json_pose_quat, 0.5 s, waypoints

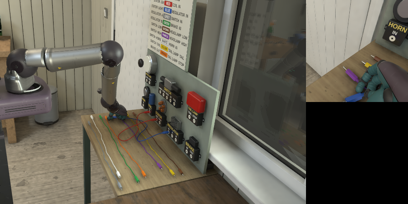R 525 145 -3, -6 44 -90, 97 24 5, 12, tips 18 24 105, 18 59 108, 6 43 74, -10 40 66, -21 39 60. Base. Camera -86 -1220 742, 49 78 -39, 86 -50 7
{"arm": {"position": [0.525, 0.145, -0.003], "rotation": [0.163, -0.596, -0.770, -0.160], "gripper": 0.012, "thumb": [0.018, 0.024, 0.105], "index": [0.018, 0.059, 0.108], "middle": [0.006, 0.043, 0.074], "ring": [-0.010, 0.040, 0.066], "little": [-0.021, 0.039, 0.060]}, "base": [0.000, 0.000, 0.000]}

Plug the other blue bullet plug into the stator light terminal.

{"arm": {"position": [0.524, 0.145, 0.006], "gripper": 0.004, "thumb": [0.017, 0.030, 0.105], "index": [0.019, 0.053, 0.106], "middle": [0.007, 0.043, 0.068], "ring": [-0.010, 0.040, 0.060], "little": [-0.020, 0.040, 0.055]}}
